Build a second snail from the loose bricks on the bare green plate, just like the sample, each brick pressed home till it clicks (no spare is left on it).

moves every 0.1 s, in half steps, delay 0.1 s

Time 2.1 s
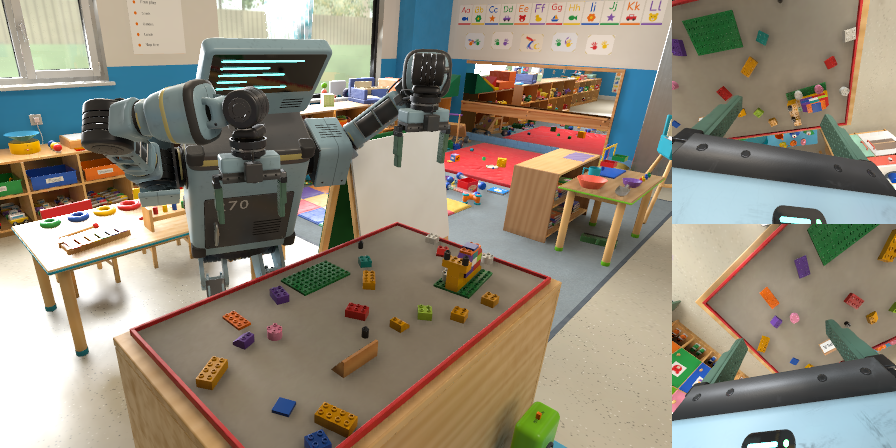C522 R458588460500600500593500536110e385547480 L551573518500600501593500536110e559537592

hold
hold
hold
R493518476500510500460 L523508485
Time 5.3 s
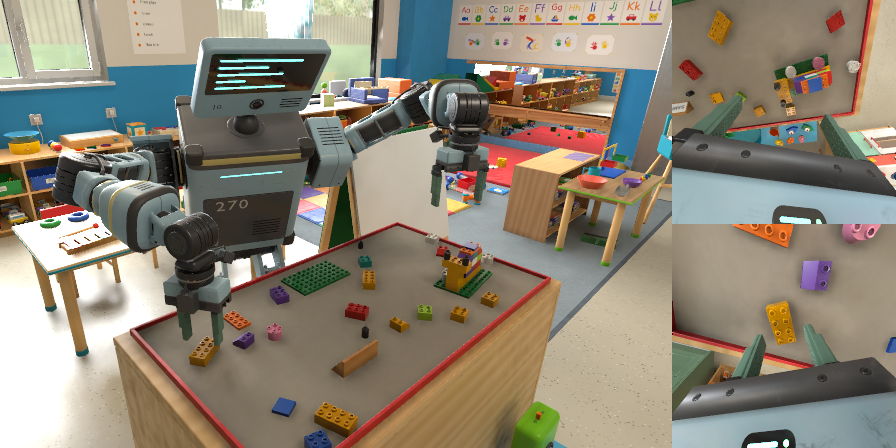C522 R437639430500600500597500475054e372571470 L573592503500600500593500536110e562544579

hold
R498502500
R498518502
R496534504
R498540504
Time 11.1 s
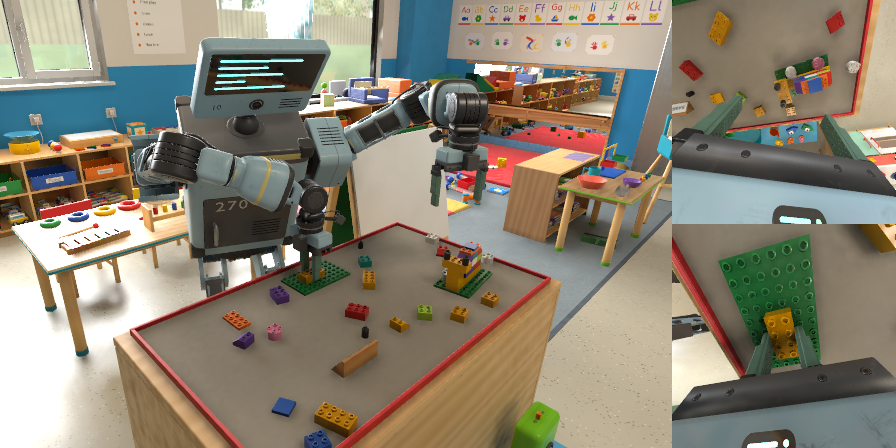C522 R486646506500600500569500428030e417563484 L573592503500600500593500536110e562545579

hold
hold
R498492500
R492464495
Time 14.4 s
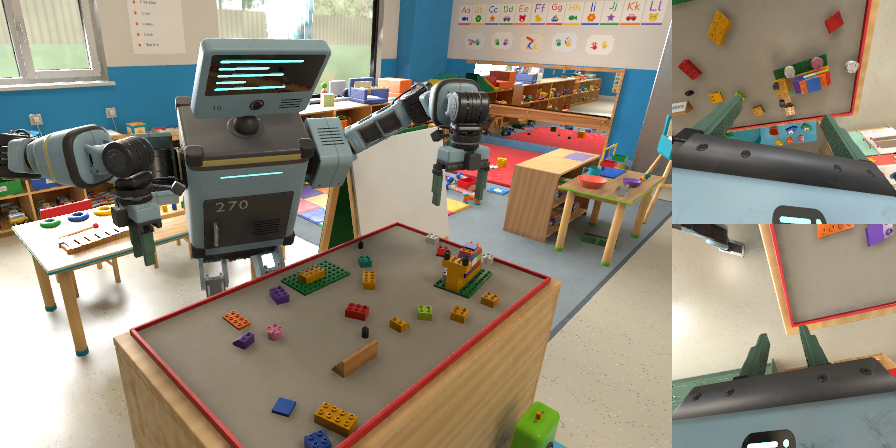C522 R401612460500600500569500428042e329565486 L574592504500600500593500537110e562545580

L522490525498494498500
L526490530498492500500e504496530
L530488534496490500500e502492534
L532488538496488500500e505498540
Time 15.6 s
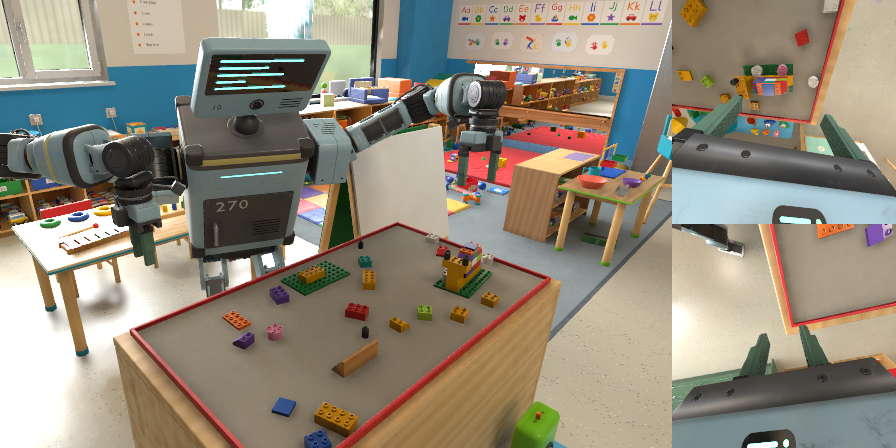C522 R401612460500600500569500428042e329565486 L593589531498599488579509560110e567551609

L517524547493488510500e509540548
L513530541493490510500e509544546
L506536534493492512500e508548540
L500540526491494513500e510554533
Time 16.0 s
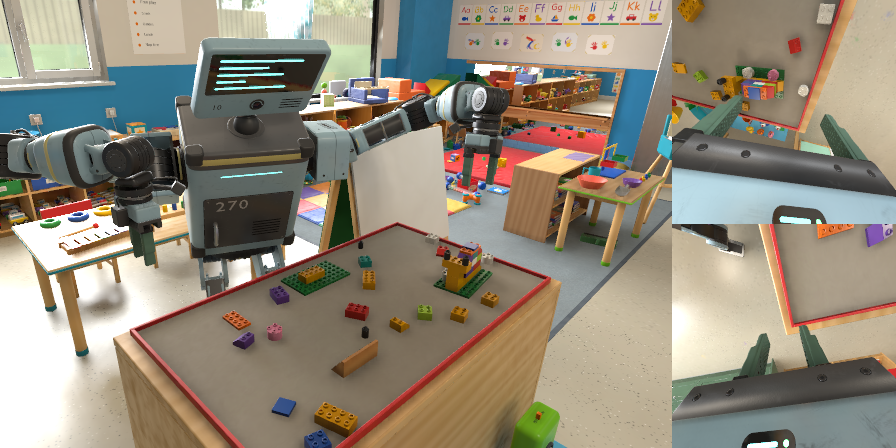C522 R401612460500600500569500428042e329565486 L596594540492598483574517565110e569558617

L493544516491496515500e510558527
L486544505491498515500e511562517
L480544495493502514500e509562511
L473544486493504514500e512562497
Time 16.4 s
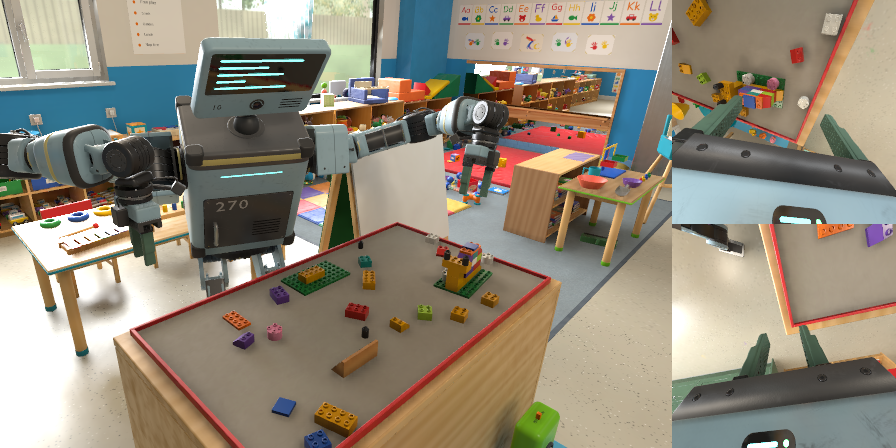C522 R401612460500600500569500428042e329565486 L595603543483595475569529566110e571571623

L464540474491508515500e511562491
L458536465491510513500e511560483
L451532457491512511500e510560473
L447524449493514510500e512556463
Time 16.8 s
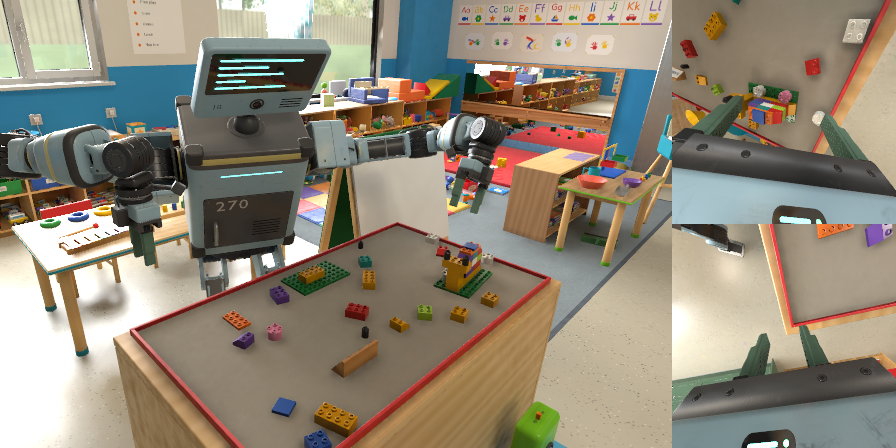C522 R402612460500600500569500428042e329565486 L588611538472591471569541560110e573585622

L440516444493518508500e509544457
L430508434490522507500e509542447
L428500434490522505500e508534437
L428494438492522502500e506524435
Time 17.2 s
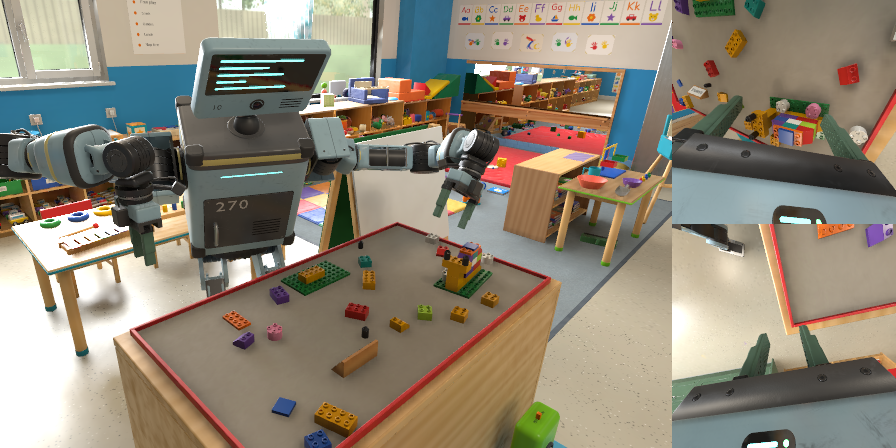C522 R402612460500600500569500428042e329565486 L575615526462587470573548548110e575595612

L424488439494522498500e504518434
L422482443494522496500e502508434
L423478447494524494500e500500434
L423476451494524492500e498492436
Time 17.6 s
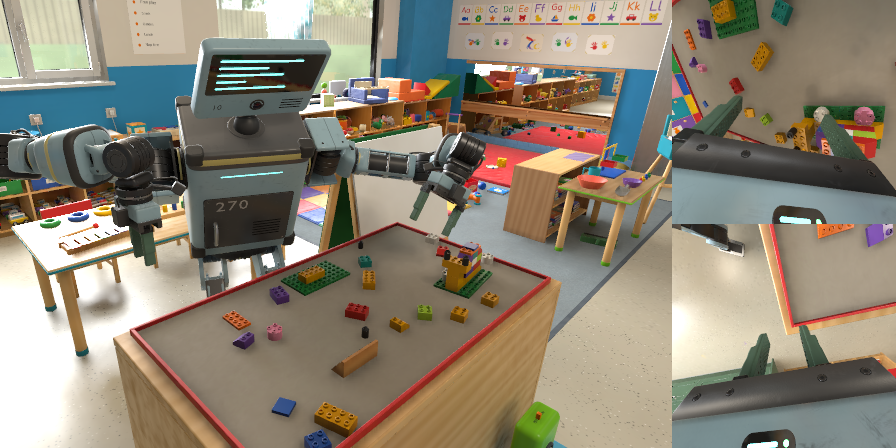C522 R402612460500600500569500428042e329565486 L558613513458586472580550533110e576599598

L423476457493524490500e496484438
L428476464495522488500e494478440
L434478474499520486500e492474442
L439480480501520484500e491474446
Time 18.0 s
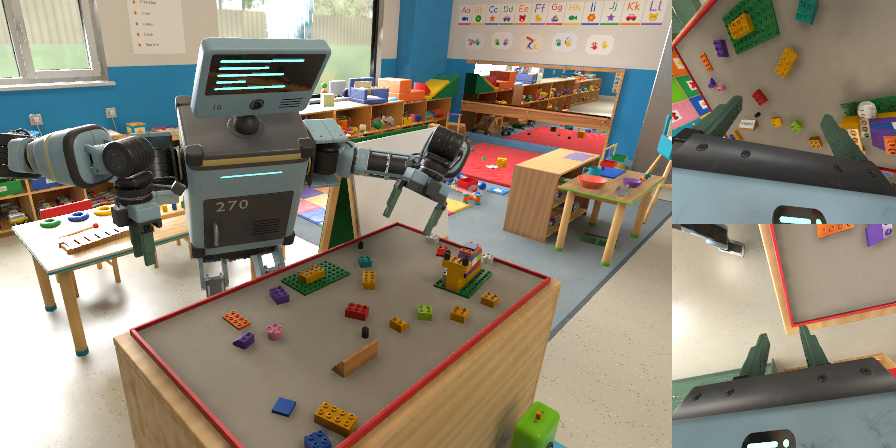C522 R401612460500600500569500428042e329565486 L542608504460588476588544515110e575596584

L445484485503518482500e489470451
L453490493505516482500e489468459
L460494499507514482500e488464461
L468496504509512481500e488466467
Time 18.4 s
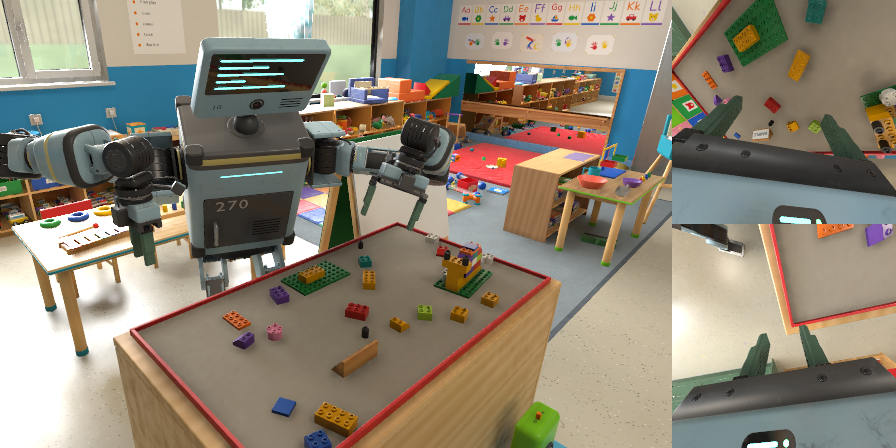C522 R401612460500600500569500428042e329565486 L530604500469594483595532504110e573589573

L476498505509512479500e491464477
L484502507509510481500e489466477
L489500509509506481500e491470483
L493500508507504484500e491474483
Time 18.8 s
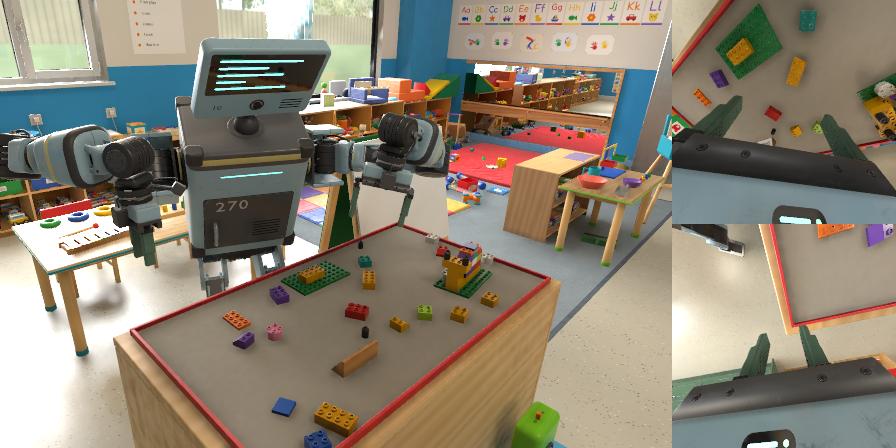C522 R401612460500600500569500428042e329565486 L524604501483598492598517497110e571582566

L495502508507504486500e491476489
L498500506505504488500e491476491
L500500506505504488500
L500502506505502490500e494486492
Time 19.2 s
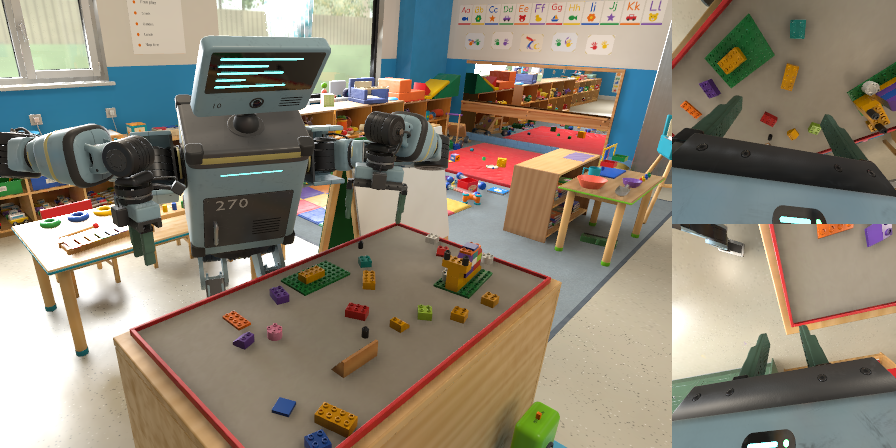C522 R402612460500600500569500428042e329564486 L523604503494600497600506494110e569576564

L498498504504502494500
L500498504502500496500
L500500502
hold
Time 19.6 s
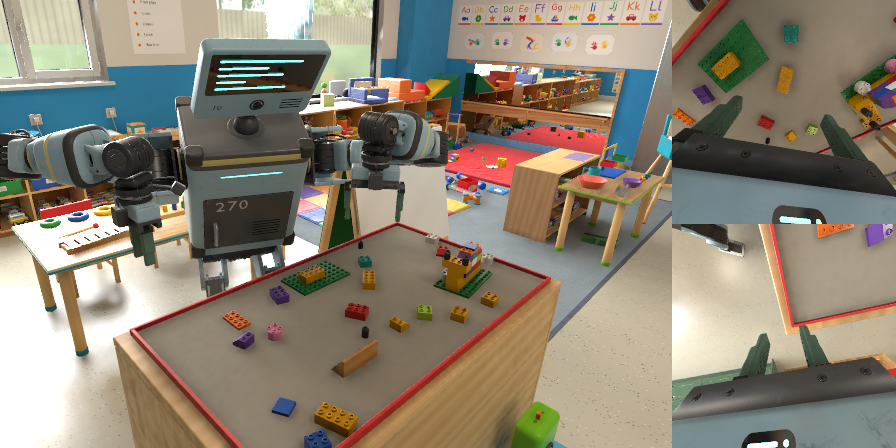C522 R401612460500600500569500428042e329565486 L523604504500600500600500493110e568574562

hold
hold
L500530500500500500460e503492510
L500562500500500500460e507504514
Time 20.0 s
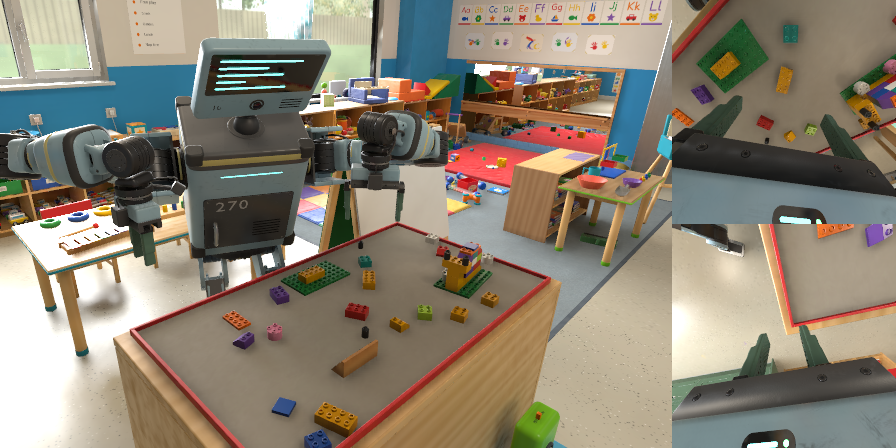C522 R401612460500600500569500428042e329565486 L523605504500600500600500493110e568574562

L502584500500500500460e511524513
L500598500500502500462
L500602500
L500596500
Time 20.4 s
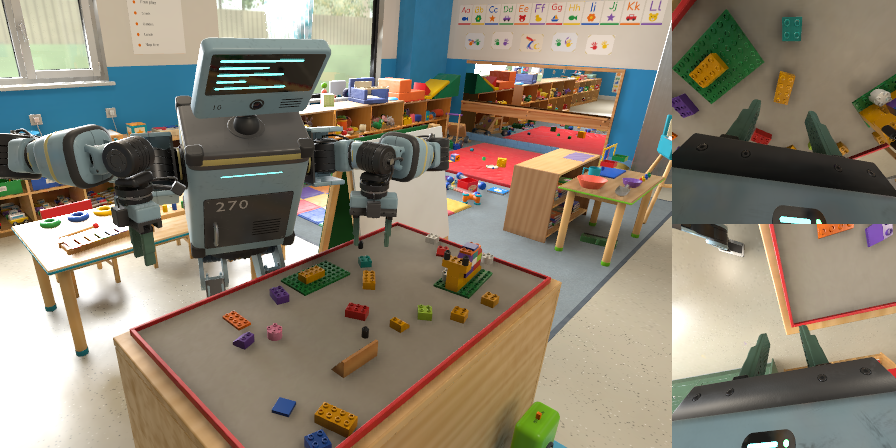C522 R402612460500600500569500428042e329565486 L523624504500600500600500493056e570578565

L500574500
L500552500
L500528500
hold
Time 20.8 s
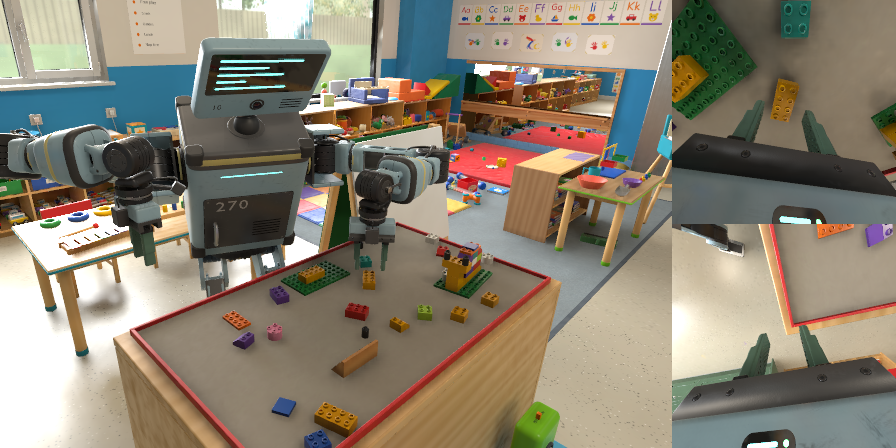C522 R402612460500600500569500428042e329565486 L523639504500600500600500493054e570586565

hold
hold
hold
L500516502
L500534504500502500500
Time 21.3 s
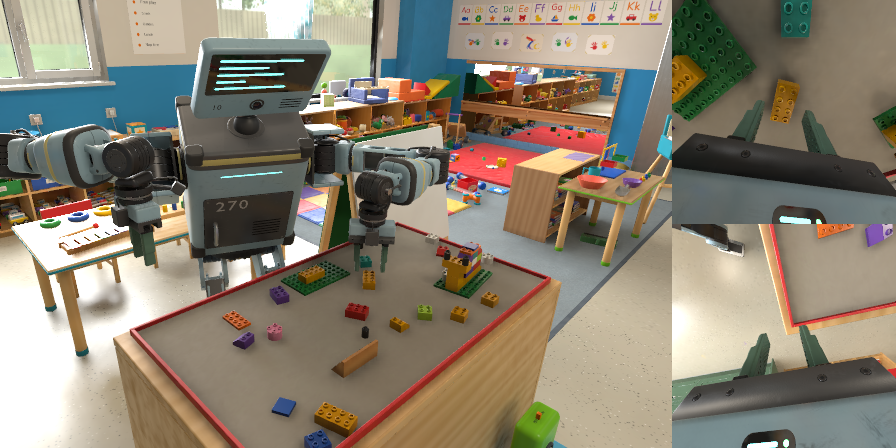C522 R401612460500600500569500428042e329565486 L523639504500600500600500493054e571587565

L500538504
L500530502e502506504
L500516500
hold
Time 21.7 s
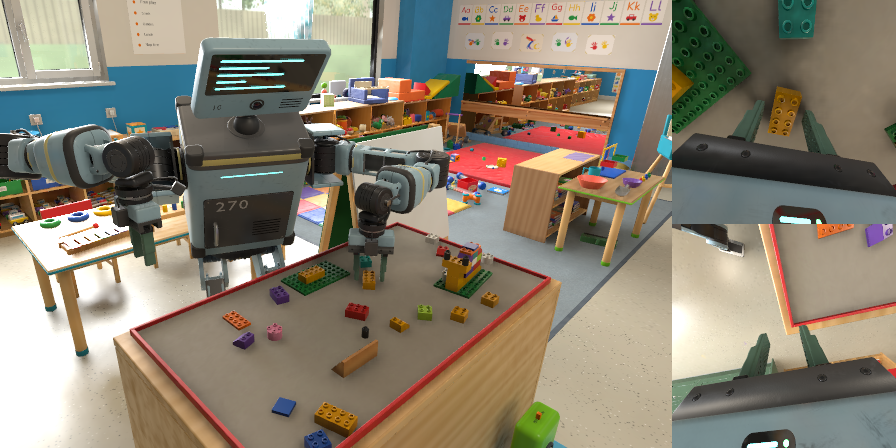C522 R402612460500600500569500428042e329565486 L523647505500600500600500492054e571589566

L500500500
L500500500500500500460
L500500500500500500460
L500500500500500500460
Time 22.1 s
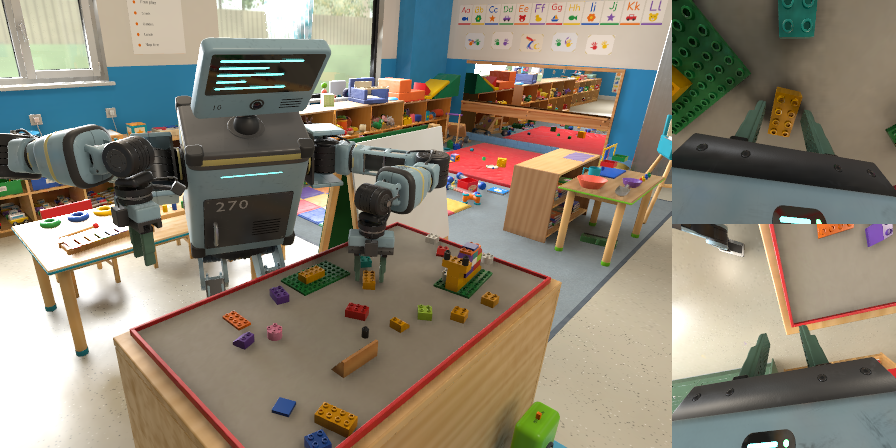C522 R402612460500600500569500428042e329565486 L523647505500600500600500492043e571589566

L500500500500500500464
hold
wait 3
L492472504500508502500
L479444511500518502500
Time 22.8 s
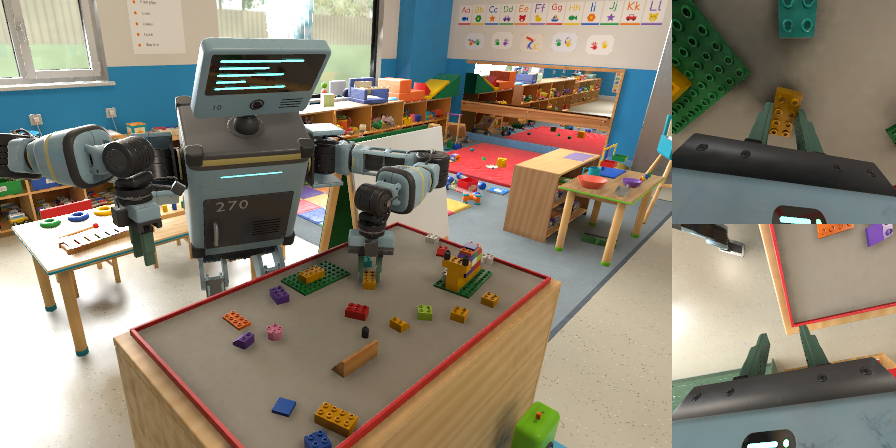C522 R401612460500600500569500428042e329565486 L523647505500600500600500492030e571589566

L457438523500534500500
L438448534500548498500
L428462541500558500500
L425480543502560500500e486482471
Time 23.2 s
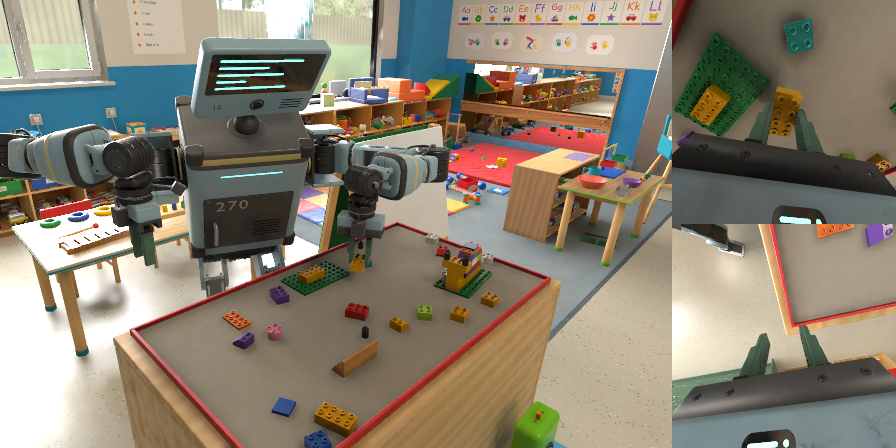C522 R401612460500600500569500428042e329565486 L515635509500600499595500468030e570585564

L430500540502556500500
L440518534500548500500
L461526520500530502500
L483526509500514502500
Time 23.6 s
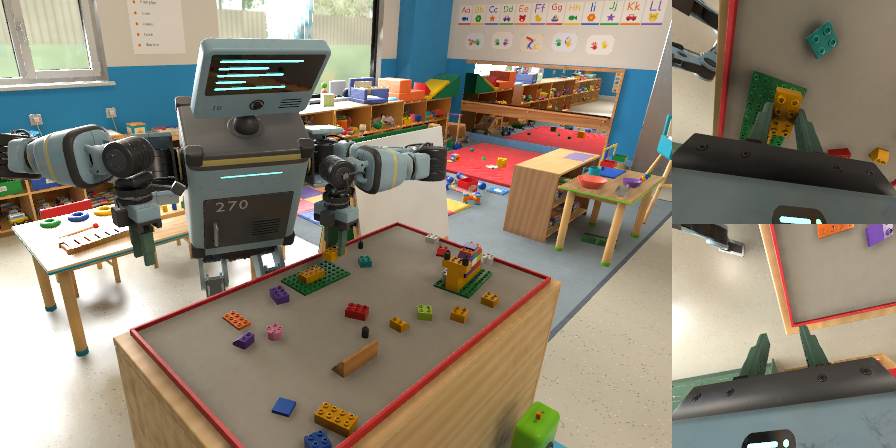C522 R401612460500600500569500428042e329565486 L500634518500600500574500433030e566583557

L496516502
L500506500
hold
hold
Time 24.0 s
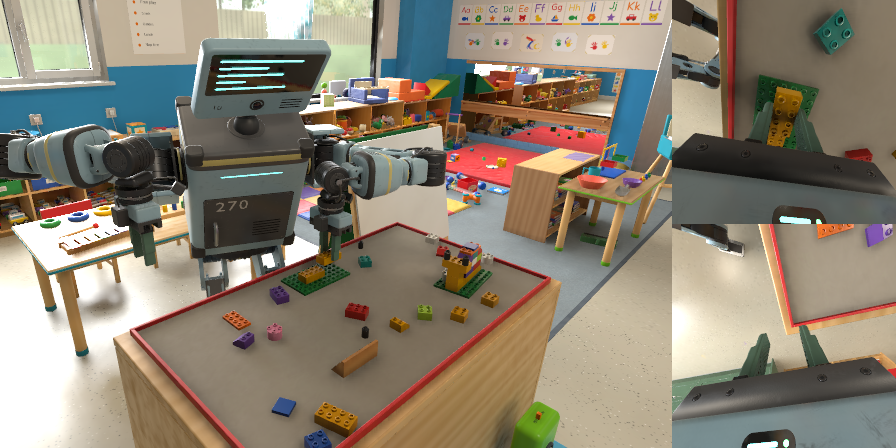C522 R402612460500600500569500428042e329565486 L498638519499600500569500428030e566585556

hold
L504502502500502500500
L506508502
L504516502
L502522500
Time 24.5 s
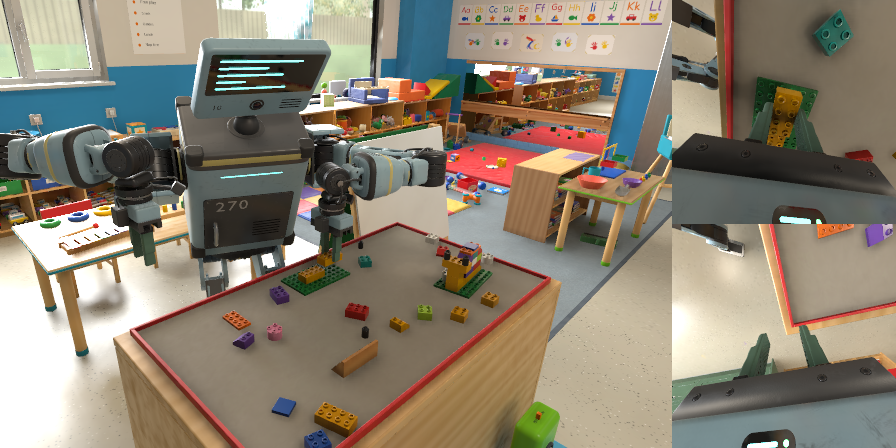C522 R401612460500600500569500428042e329565486 L498639519499600500569500427030e566586557

L500520498
L496516496
L496512496
L500508498
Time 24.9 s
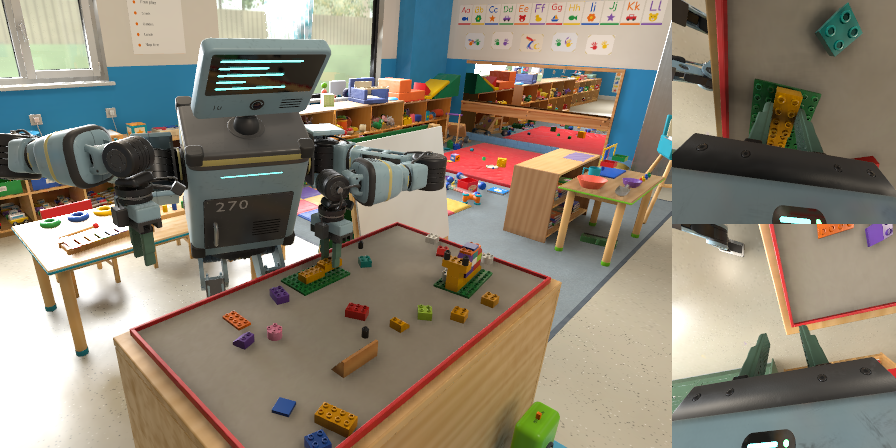C522 R401612460500600500569500428042e329565486 L498643519499600500569501427030e566588556

L500506500
L500506502
L500512500
L500518500
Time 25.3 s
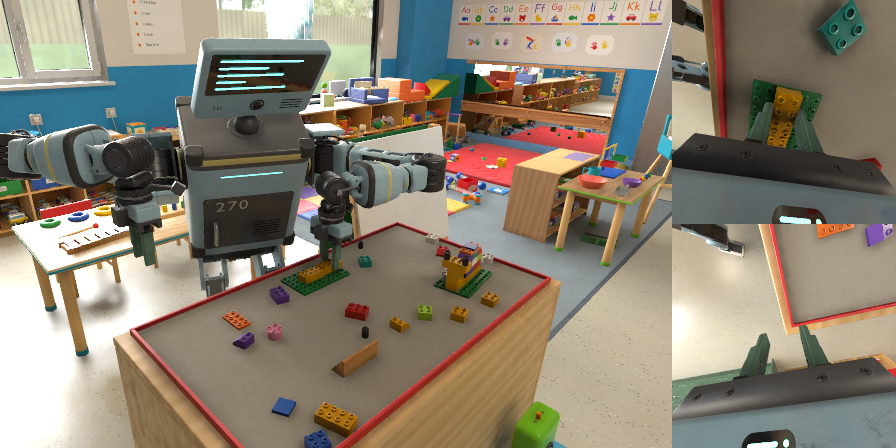C522 R401612460500600500569500428042e329565486 L498644519499600500569500427030e566589556

L500524500
L500532500
hold
hold
hold
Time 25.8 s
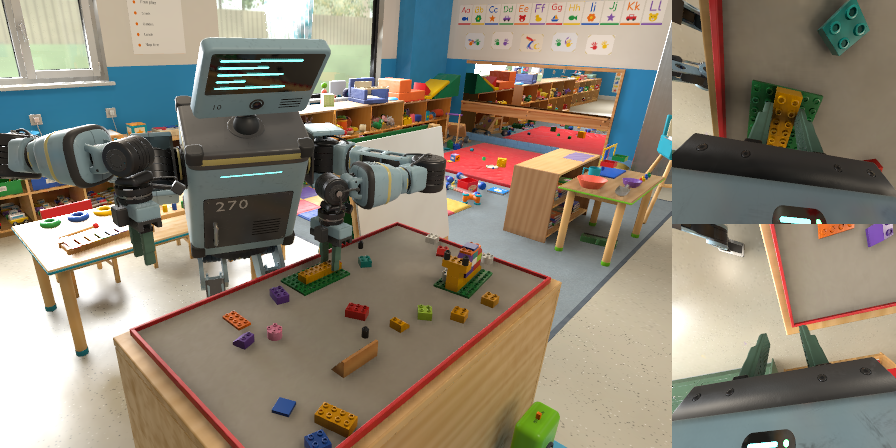C522 R401612461500600500569500428042e329565486 L498645519500600499569500427030e566590556

L500514500
L500504500500500500512
L500500500
hold
hold
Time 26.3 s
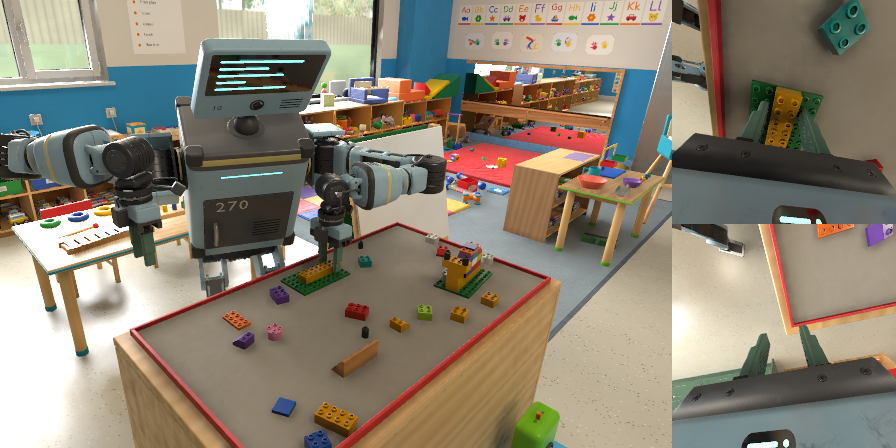C522 R402612460500600500569500428042e329565486 L498645519500600499569500427042e566590556

L500494500500500500512e500488500
L496468494500494500500
L487440485500484500500
L470440468502464500500
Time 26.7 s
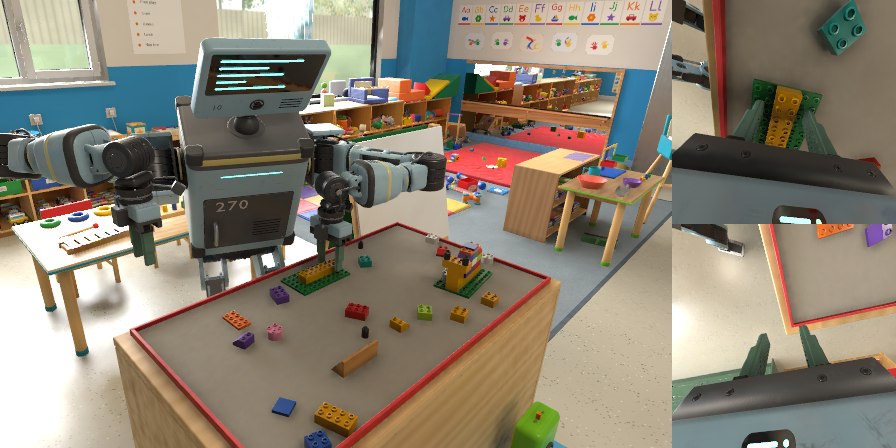C522 R402612460500600500569500428042e329565486 L497640518500600499571500430054e565586554

L455454451502446500500
L448470443500436500500
L448480443500436500500e450476443
L448488443500436502500e449482447
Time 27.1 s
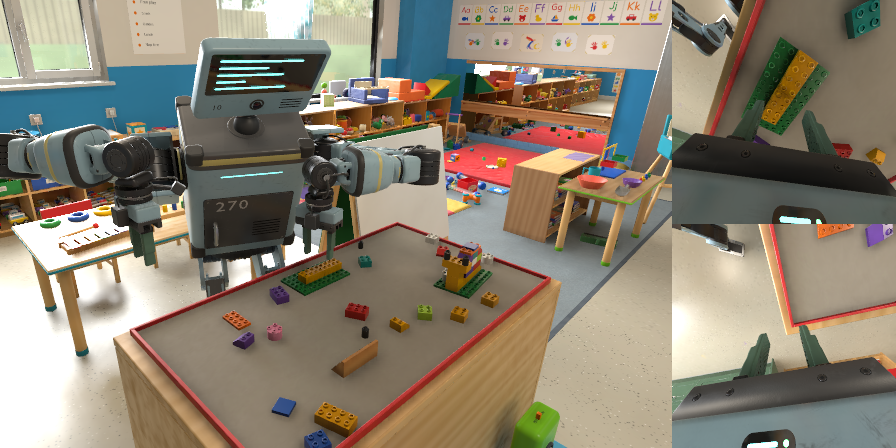C522 R401612460500600500569500428042e329565486 L489632509500600500591500458054e558582545

L448494443500436502500e449488451
L448502443500436500500e447492453
L448508443500436500500
L450516445500438500500
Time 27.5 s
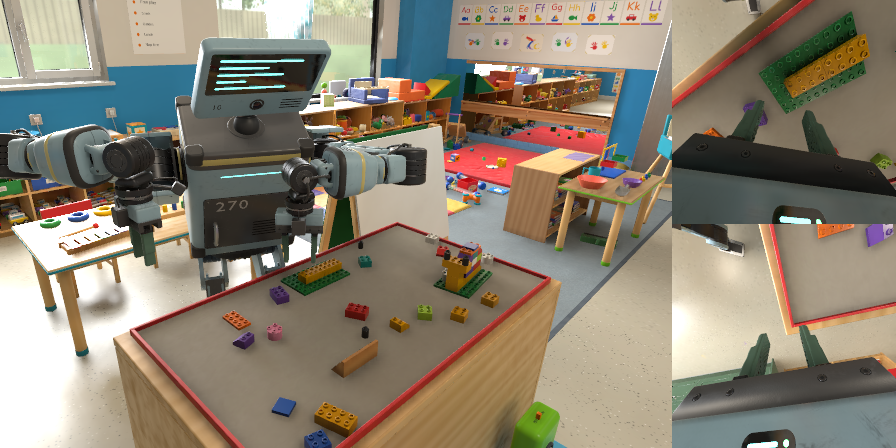C522 R402612460500600500569500428042e329565486 L478630497500600500600500505054e546578533

L455526449500442500500
L468532464498458500500
L481534479498476500500
L494522492
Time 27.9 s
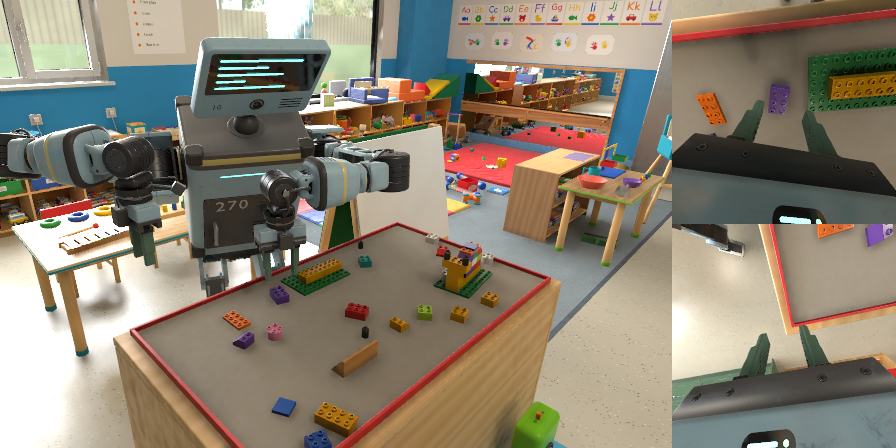C522 R401612460500600500569500428042e329565486 L468635486500600500589499545054e535581525

hold
L500500500
hold
hold
hold
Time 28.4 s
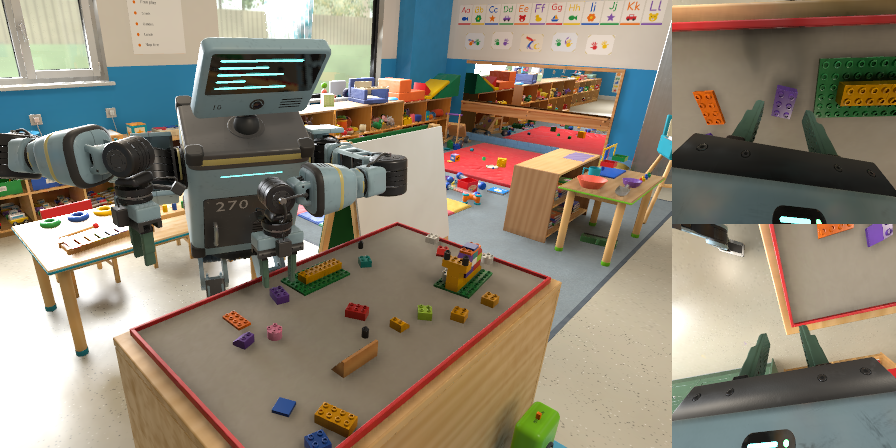C522 R401612460500600500569500428042e329565486 L468638485500600500588500548054e534582525

L500518502
L500536502e502516500
L500542502e502516500
L500534500e498512498
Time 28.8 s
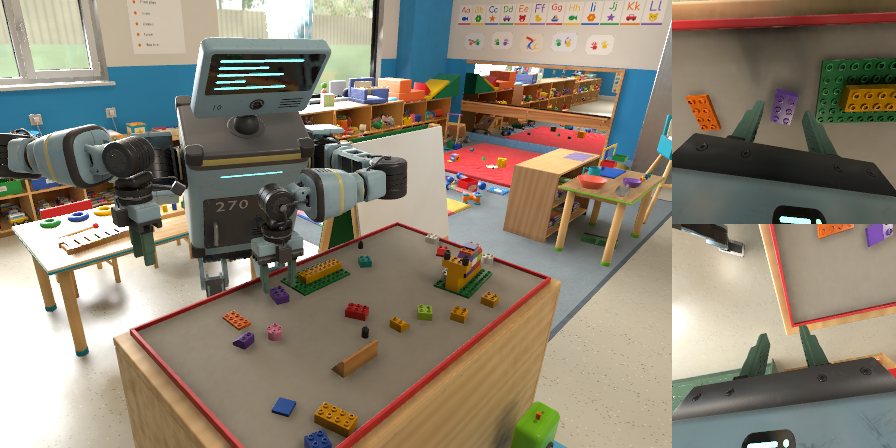C522 R401612460500600500569500428042e329565486 L468643485500600500588500548054e534584525

L498520500
hold
hold
L500500500500500500460
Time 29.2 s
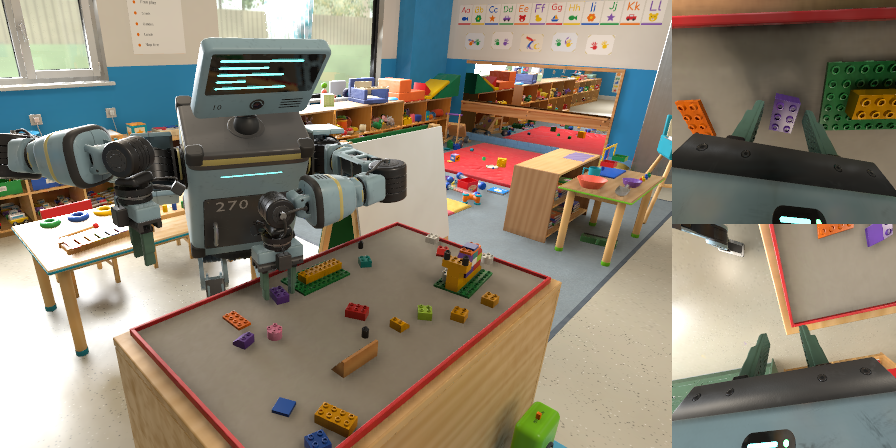C522 R401612460500600500569500428042e329565486 L467647485500600500588500548054e534586524

L500500500500500500460
L500500500500500500460
L500500500500500500464
hold
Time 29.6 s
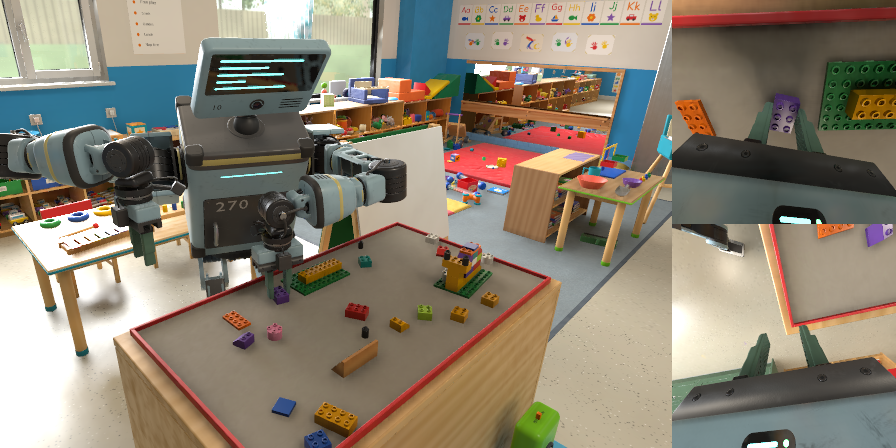C522 R401612460500600500569500428042e329565486 L467647485500600500588500548031e534586524

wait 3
L506470508500512500500
L515444519500526500500
L528440532500542500500
L537454540500556500500
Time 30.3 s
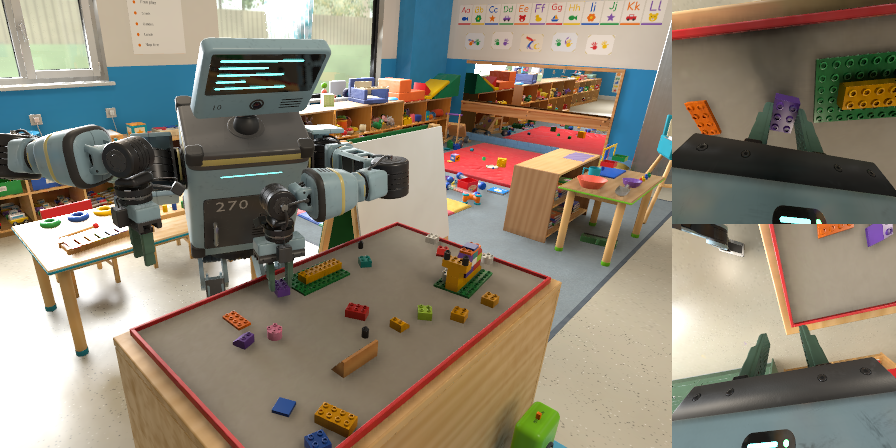C522 R401612460500600500569500428042e329565486 L469641487500600500592500540030e536583526

L541466544502562500500
L541474546502564500500
L539482546500564500500e544490537
L539488546500564500500
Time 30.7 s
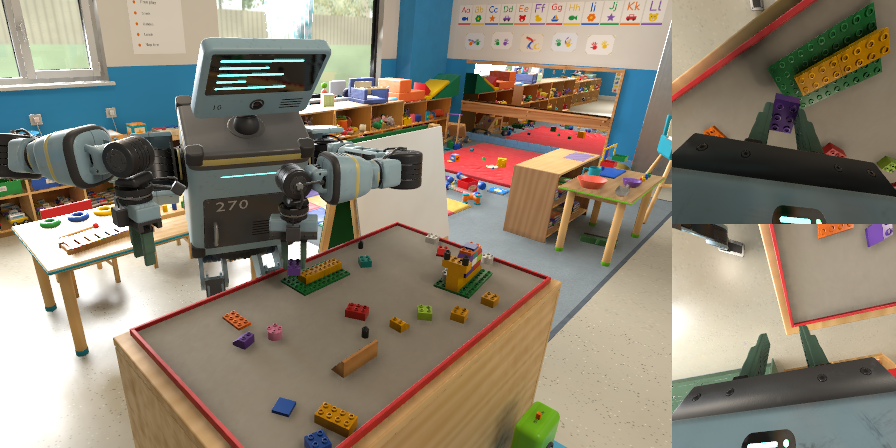C522 R402612460500600500569500428042e329565486 L477632496500600500600500496030e546580533

L539494546500564498500
L539502546500564498500
L537512542502560500500
L534522536502552500500
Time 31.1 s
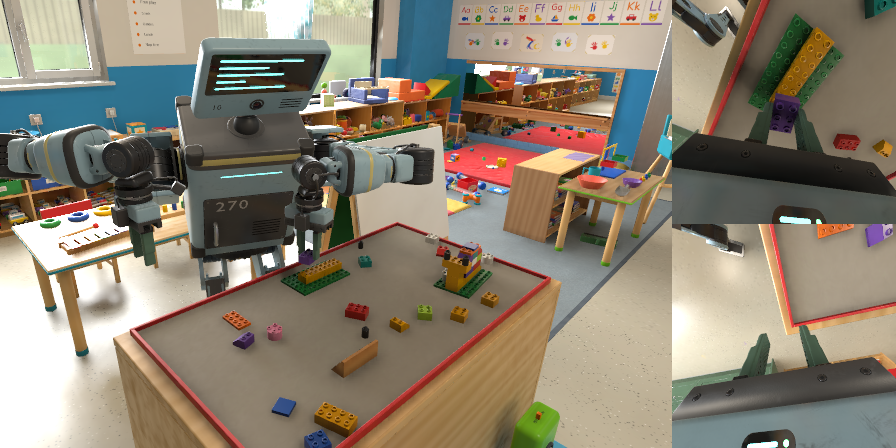C522 R401612460500600500569500428042e329565486 L486631506500600499586500450030e555580541

L524526525500536500500
L511526513500518500500
L502516504
L500506500
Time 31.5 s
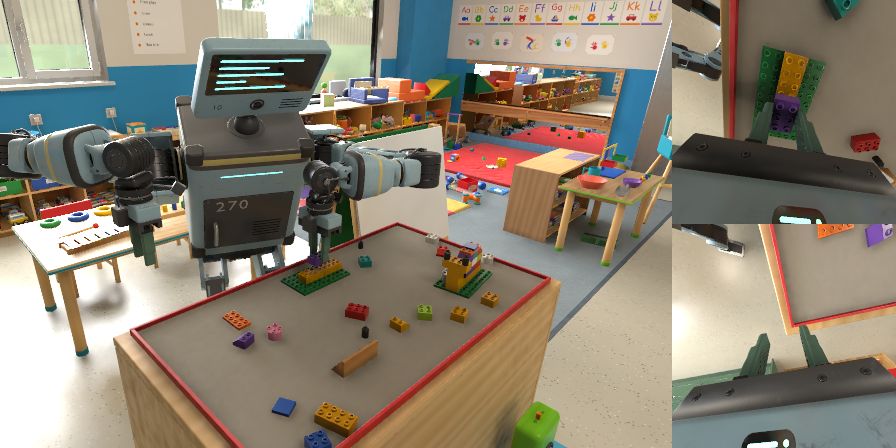C522 R402612460500600500569500428042e329565486 L491636512500600500569500428030e560584547

hold
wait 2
L500506500
L500512498
L500510500
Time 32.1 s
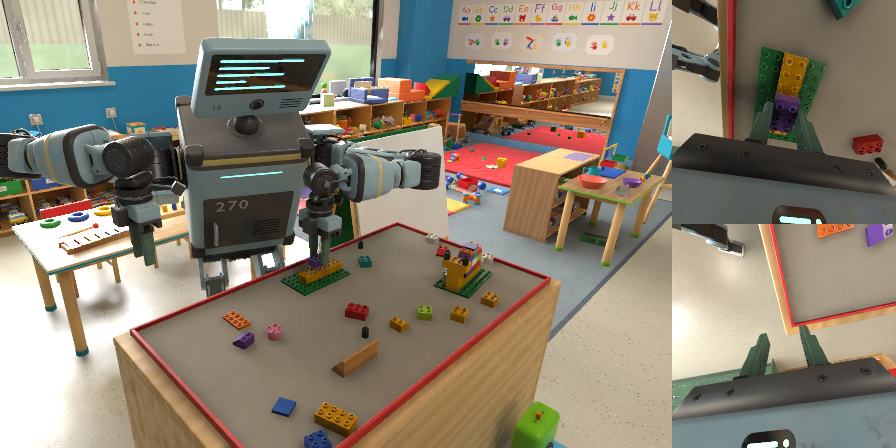C522 R401612460500600500569500428042e329565486 L491637512500600500569500428030e560585547

L500506500
L500506500e500496500
L502508500
L500510500500502500500
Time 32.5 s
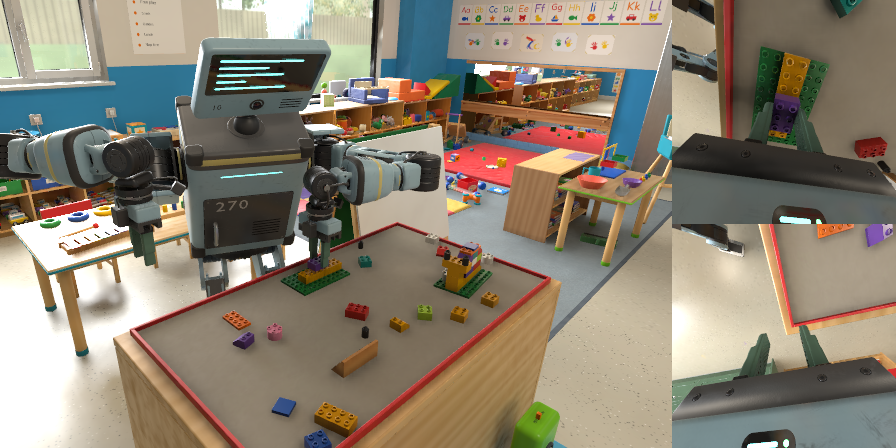C522 R402612460500600500569500428042e329565486 L491639512500600500569501428030e560586547

L500516500
L500524500
L500530500502500500500
L500526500
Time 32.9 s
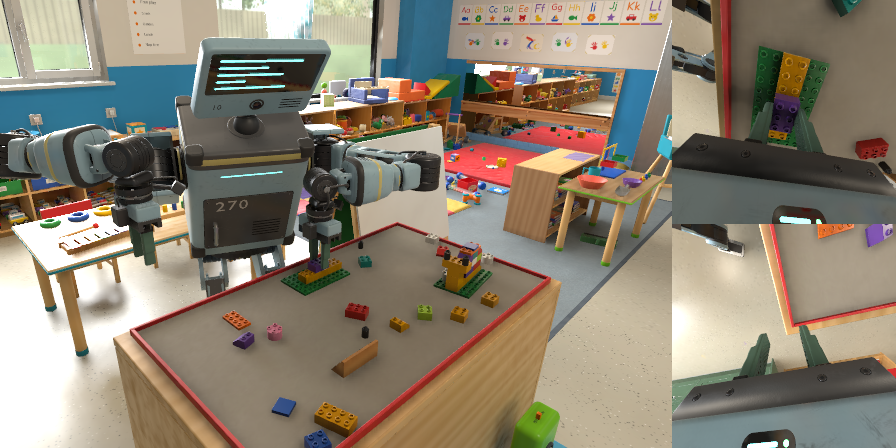C522 R401612460500600500569500428042e329565486 L491640512500600500569500427031e560586547

hold
hold
L500514500
L500504500500500500512
L500502500
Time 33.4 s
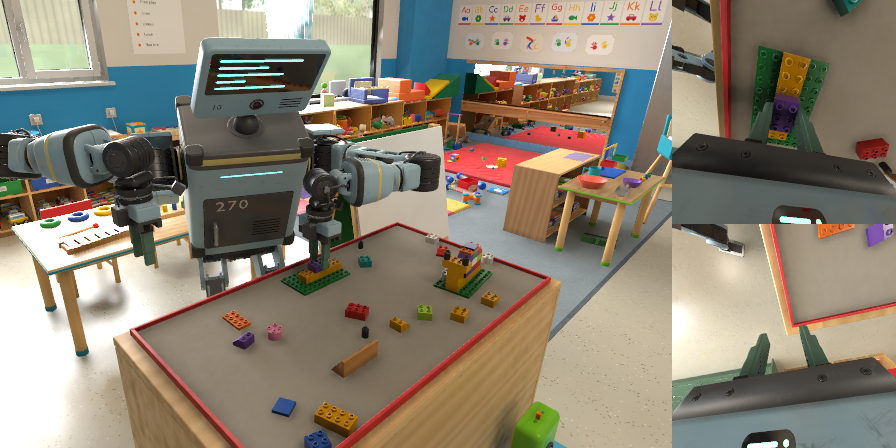C522 R401612460500600500569500428042e329565486 L491640512500600500569500427030e560586547

L500500500
hold
L502494502500500500510
L514468503
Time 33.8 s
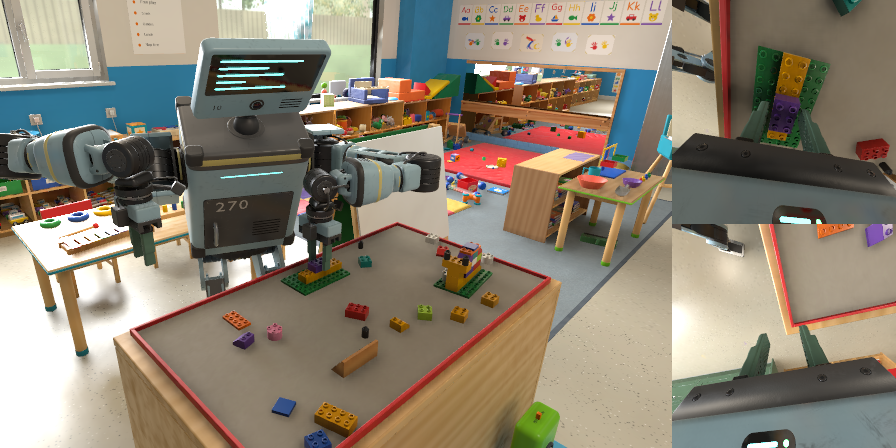C522 R401612460500600500569500428042e329565486 L491640512500600500569500427042e560586547

L530442506500502500500
L557444512500504500500
L583458519500506500500e541480574
L597468520502508500500e543486585
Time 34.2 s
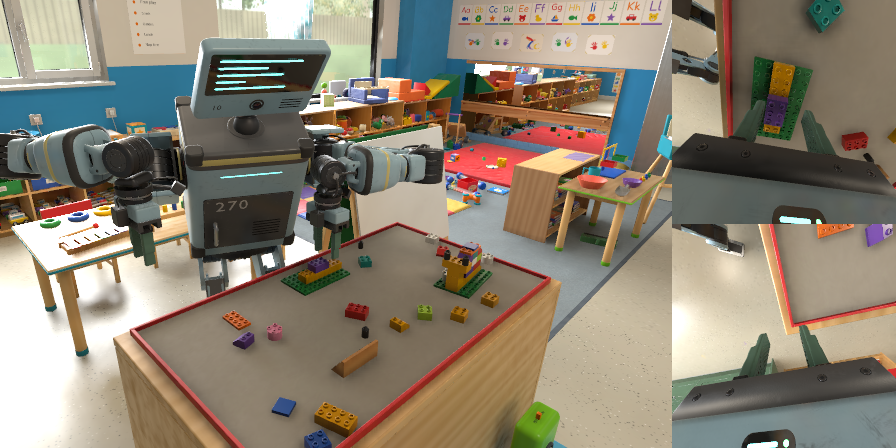C522 R401612460500600500569500428042e329565486 L498631513500600500568500426052e564582553

L599472520500508500500
L599478520500506498500
L600482522500506498500
L600484522500508500500
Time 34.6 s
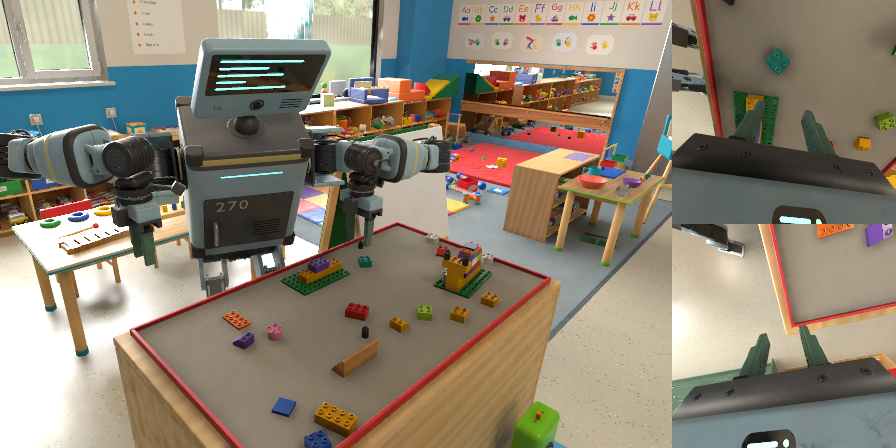C522 R402612460500600500569500428042e329565486 L519625518500600500564500423052e573581573

L600486522500508500500
L602488522502506498500
L602490522502506498500e508502564
L602492522500508498500e504500560
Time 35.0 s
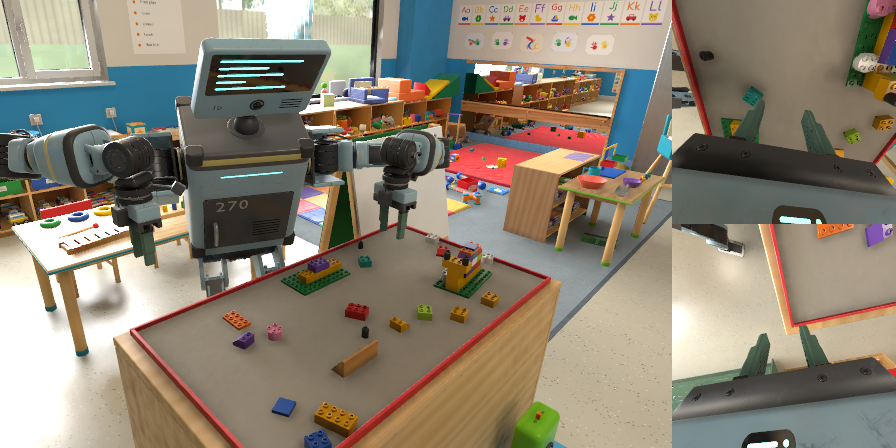C522 R402612460500600500569500428042e329565486 L541622523500600500559500419052e576583590

L602494522500508498500e501504552
L602496522500508500500e499506544
L601498520500508500500
L602502522500506498500
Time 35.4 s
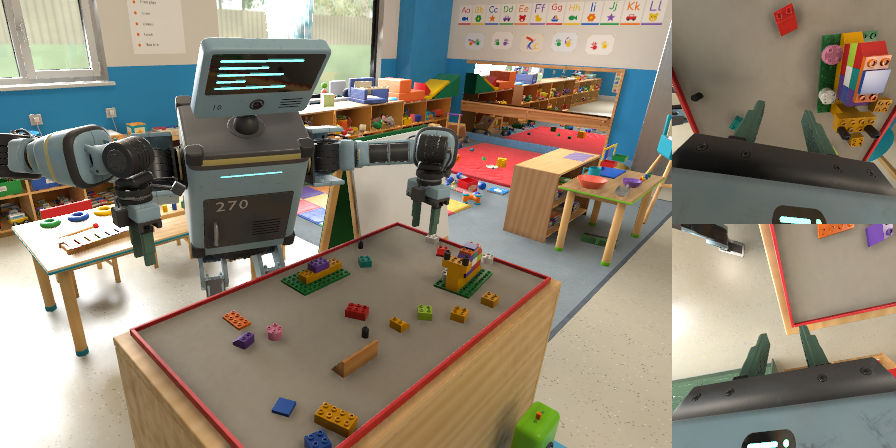C522 R401612460500600500569500428042e329565486 L563620528499600500555501416052e577584601

L602506522500506498500
L602508522500508498500
L600514522500508498500
L598522522500506498500
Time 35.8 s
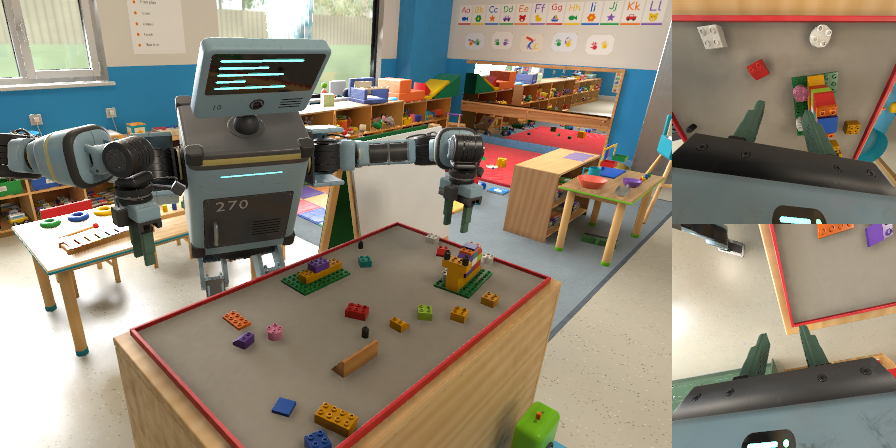C522 R401612460500600500569500428042e329565486 L585621532499600500550501413052e576585607

L595532520500506498500
L583546517500506498500
L567560512500506498500
L538560506
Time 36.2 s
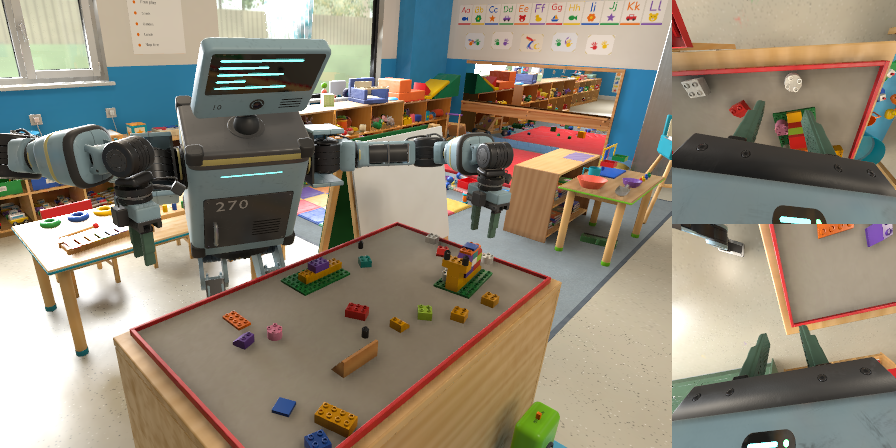C522 R402612460500600500569500428042e329565486 L605628537499600500546500411052e576587607

L514550503
L502528500
hold
hold
